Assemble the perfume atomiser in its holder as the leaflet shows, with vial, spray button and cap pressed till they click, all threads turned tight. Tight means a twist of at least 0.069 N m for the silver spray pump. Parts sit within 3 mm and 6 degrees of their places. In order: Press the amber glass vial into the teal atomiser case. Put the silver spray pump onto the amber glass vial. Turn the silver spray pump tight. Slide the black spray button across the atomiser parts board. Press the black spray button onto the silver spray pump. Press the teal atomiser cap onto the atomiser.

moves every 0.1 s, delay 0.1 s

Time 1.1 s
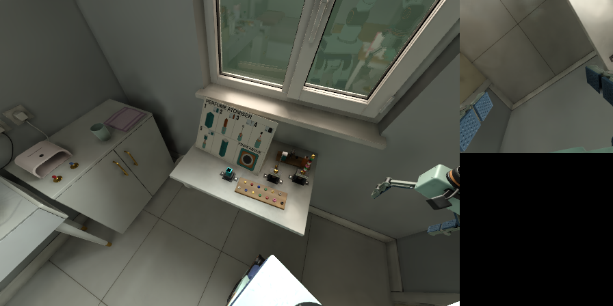C552 R629630296500600500430500572138e573508253

hold
B500502502
B500507508
B500515516
B500522523
B500528529
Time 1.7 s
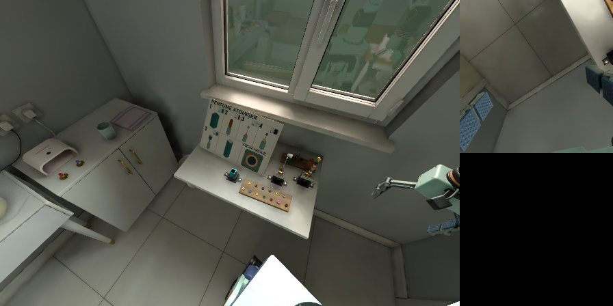C551 R629630296500600500430500572138e574508252

B499531533
B499532534
B499532535
B499530532
B499527528
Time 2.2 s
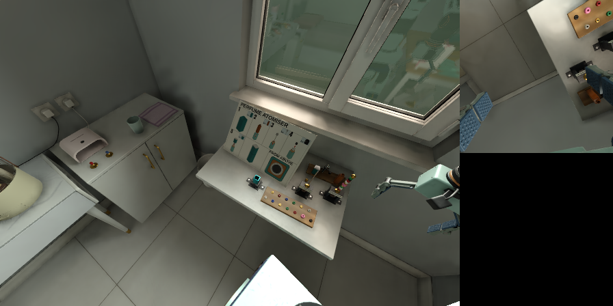C552 R629630296500600499430500572138e574508251

B500522524
B500515517
B500508509
hold
hold
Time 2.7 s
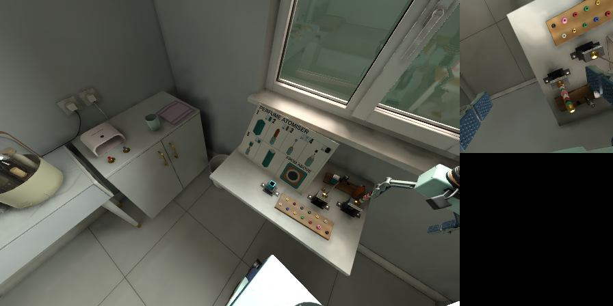C552 R630630296500600499430501572138e573508253

hold
hold
hold
R501496501500500500460
R502492504500500500460
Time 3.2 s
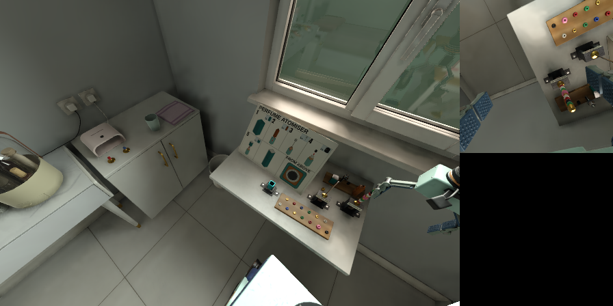C552 R629630296500600500430500572138e573508253

R505493513500499500460
R510498524500499500460
R515504534500499500460
R519507541500498500460
R522509546500498500460
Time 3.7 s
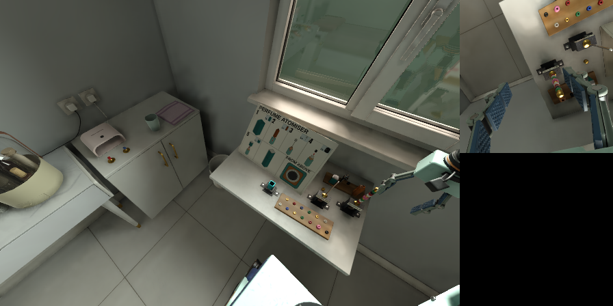C552 R635628308500600499429500571077e576511258

R523511548500497500470
R523518546501497499500
R523525541501497499500
R521534536501497499500
R519541530501497499500
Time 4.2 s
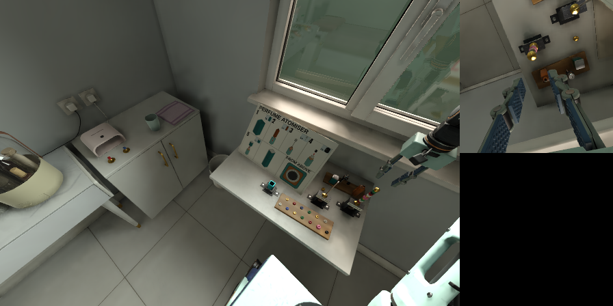C552 R647638332500600499426501567040e589529275

R516546524
R513546517502498499500
R508542511
R505533506501499499500
R502523503
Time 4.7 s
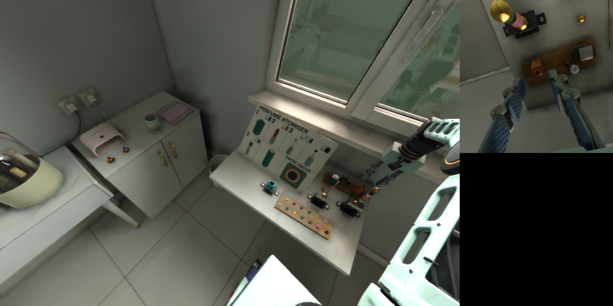C552 R654663342500600499423500564040e599552287

R501516501501499500500
R500507500
hold
R500500500
hold
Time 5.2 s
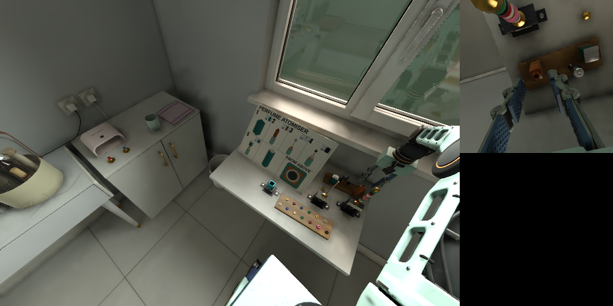C552 R654667342500600500423500563040e600555287

hold
hold
R500505500500496500500
R500510500500492500500
R500514500500493500500
R501515500500495499500
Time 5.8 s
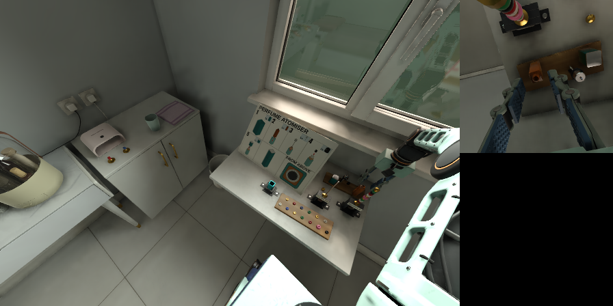C552 R654670342500600500418500558040e601556287

R501515499
R500512500
R500508500
R500505500
hold
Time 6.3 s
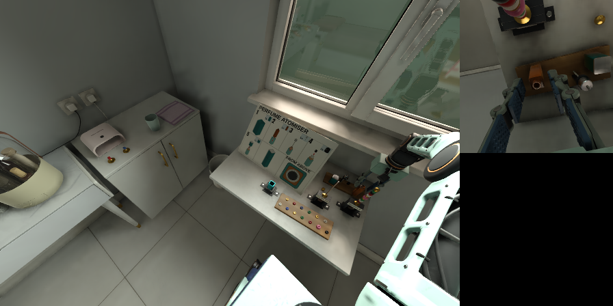C552 R654677342500600500416500555040e602560288

hold
R500500500500500500460
hold
hold
hold
hold
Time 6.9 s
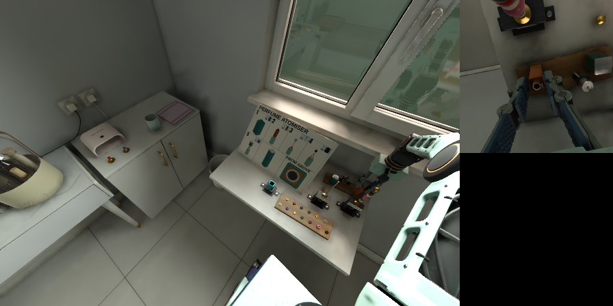C552 R654677342500600500416500555021e602560288

hold
R500499500
R500492500
R500485500
R500482500
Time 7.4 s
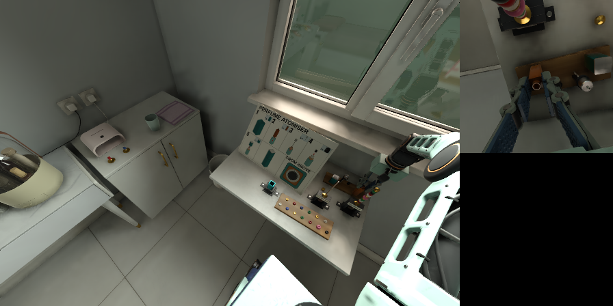C552 R654676342500600500416500555020e602559288

R500485500
R500491500
hold
hold
R498495500
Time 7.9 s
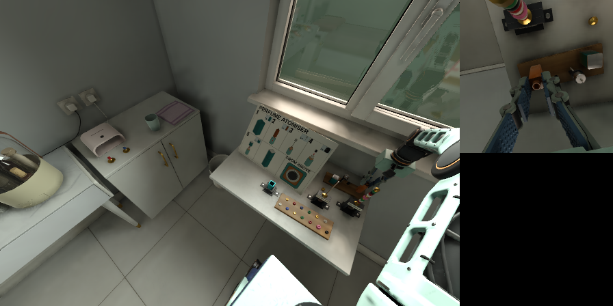C552 R654669342500600500416500555020e601556287

R495489500
R488482501
R479478501
R468472502
R460470502499499501500
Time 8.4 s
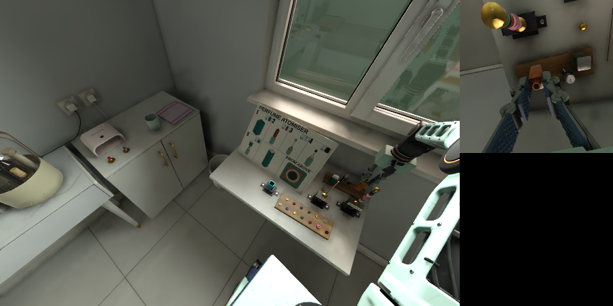C552 R647661343501600501416500555020e594544285

R455471502499493501500
R452474502499485501500
R449477503499479501500
R448480504499476501500
R448484504499474501500
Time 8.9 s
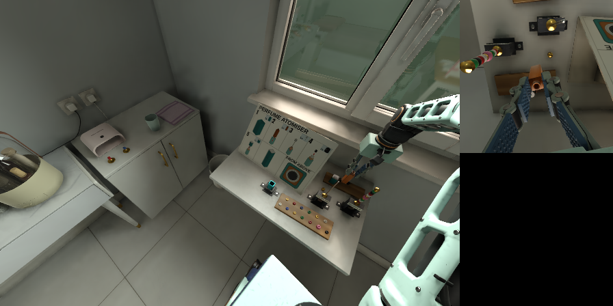C552 R624647344501600500407500537020e583530282

R446487504500471501500
R445492504500469500500
R445496504500469500500
R445501505499470500500
R446504505499470501500
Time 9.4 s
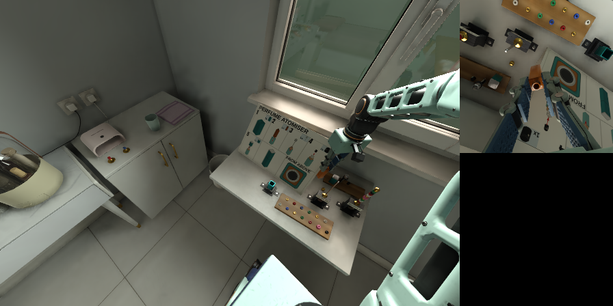C552 R594642346500600500401501483020e572520278

R446508504500471501500
R447511504500473501500
R447514504500474500500
R451517503500477500500
R461520502500483501500
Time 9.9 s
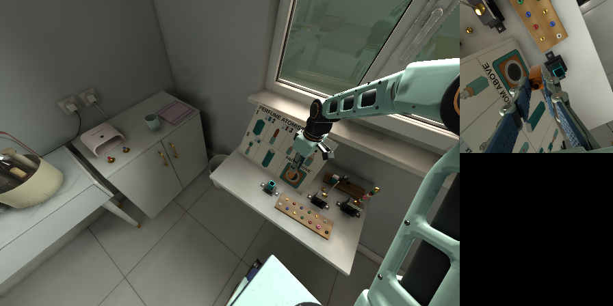C552 R565646349500600500424500434020e565520281

R472520502500488501500
R483517501500493501500
R492512500
R498506500501500500500
hold
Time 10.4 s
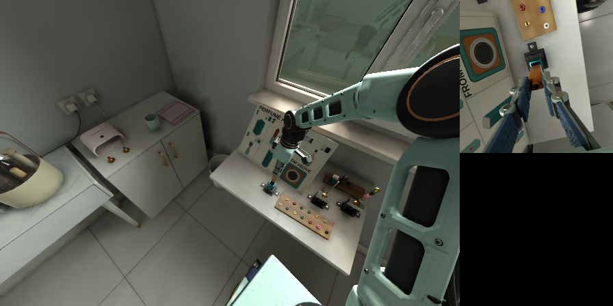C552 R551656349500600500439499420020e561525287

hold
hold
hold
R500505501
R499511501
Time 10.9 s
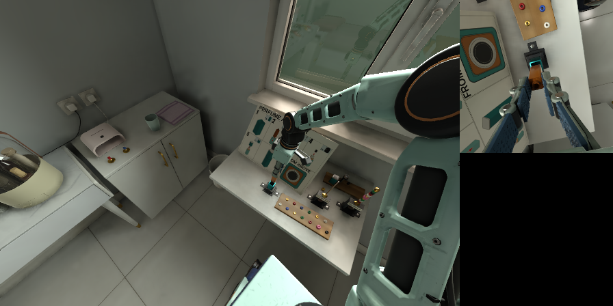C551 R551657349500600500439500421020e561525288

R499515501500499500500
R500516501
R500512501
R500508500
R500505500
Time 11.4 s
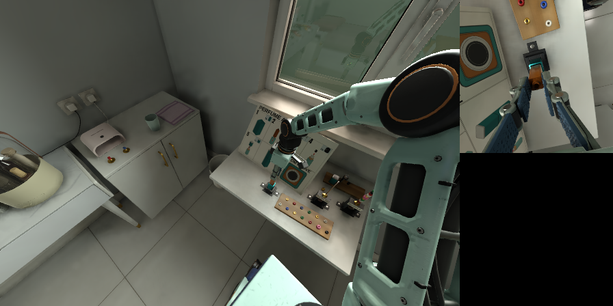C552 R551664350500600500440500420020e561528291

R500506500
R500511500
R500516500
R500517500
R500516500
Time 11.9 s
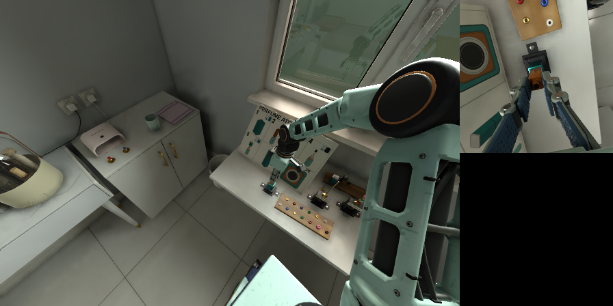C552 R551671350500600500440500420020e561533295

R500515500
R500514500
R500512500
R500509500
R500507500
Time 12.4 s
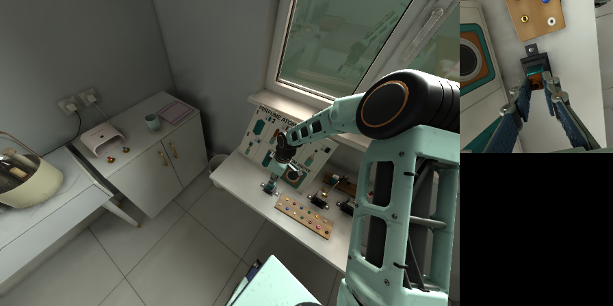C551 R551677350500600500440500420020e561537298

R500509500
R500511500
R500512500
hold
hold
R501507500
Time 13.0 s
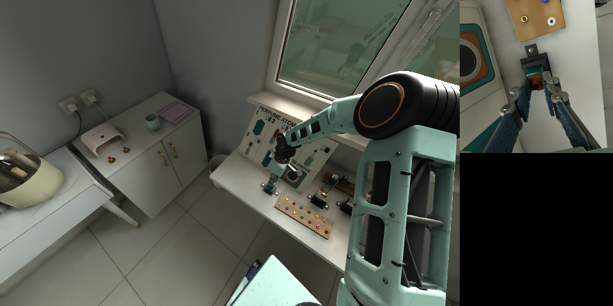C551 R551678350500600500440500420020e561537299

R500501500
R500498500
R500495501
hold
hold
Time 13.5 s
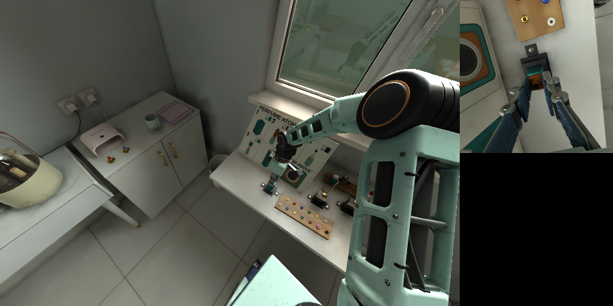C552 R551676350500600500440500420020e561536297

hold
R500502500
R500504500501500500516
hold
R501502500
hold
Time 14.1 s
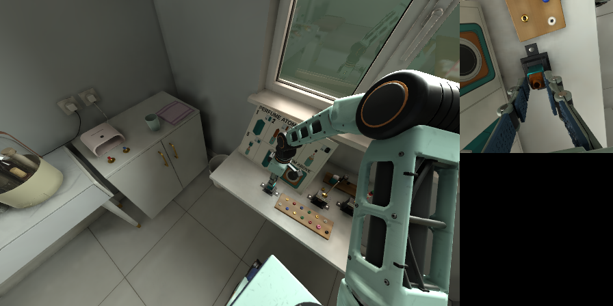C552 R551677350500600500440500420036e561537298

R500500500
R500495500
R500489500
R502481499
R506474500
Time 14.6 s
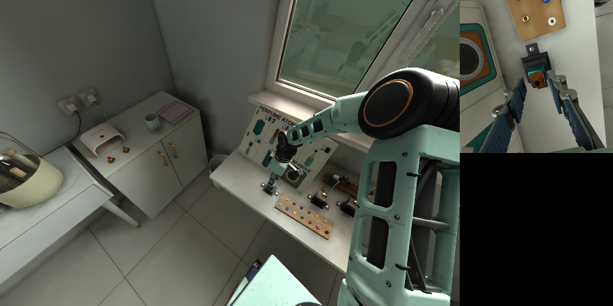C552 R551675350500600501440500420036e561535297

R516468501
R528466501499500500500
R537466501
R542468500
R545470499
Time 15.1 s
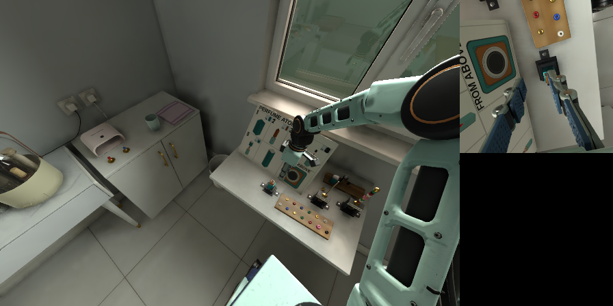C552 R564656350500600500440500420036e569525285

R546472499
R549475498
R549479497
R551482497
R552487497
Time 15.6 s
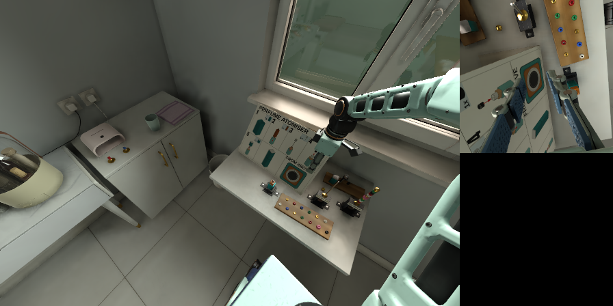C552 R591642349500600500440500420036e579523277

R554494498
R553502501
R551510505
R550517509500501499500
R547524511
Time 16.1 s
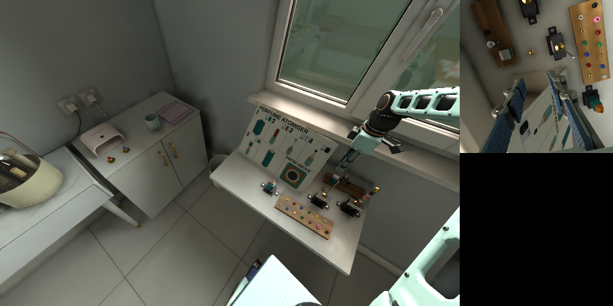C552 R617642349499600500440499420036e589530277

R543530513
R537536513
R530539512
R520536509
R512531506
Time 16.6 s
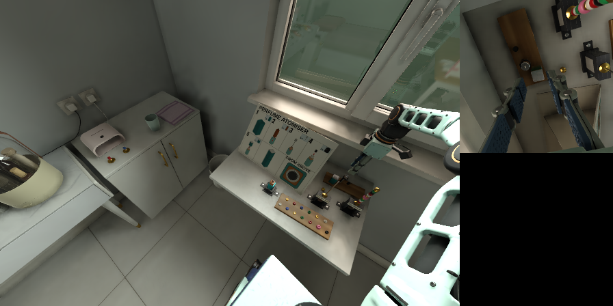C552 R639659356499600499439499421036e601553286

R505522503
R502515502
R501507501
hold
hold
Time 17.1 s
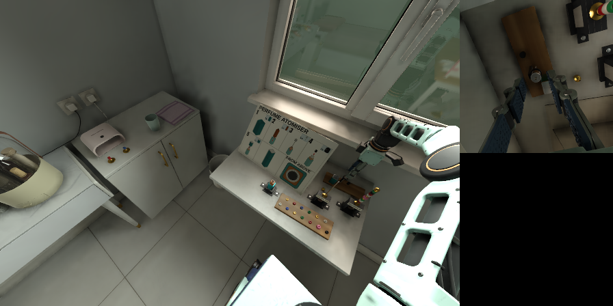C552 R642670357500600499439499421036e603562289

hold
R500505501
R499511501
R499514501
R500512501
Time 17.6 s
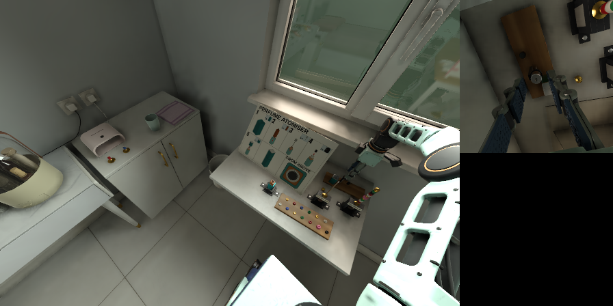C552 R642672357500600500439500421036e603563289

R500509500
R500506500
hold
R500501500
R500500500500500500464
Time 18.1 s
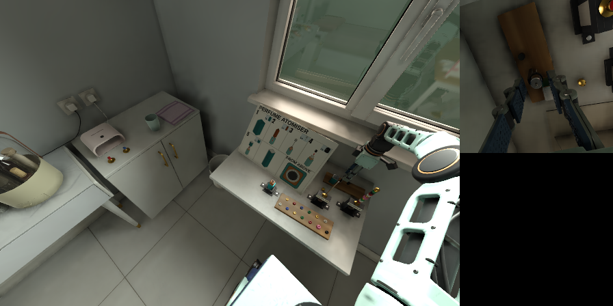C552 R642676358500600500439500421036e603566290

hold
hold
hold
hold
hold
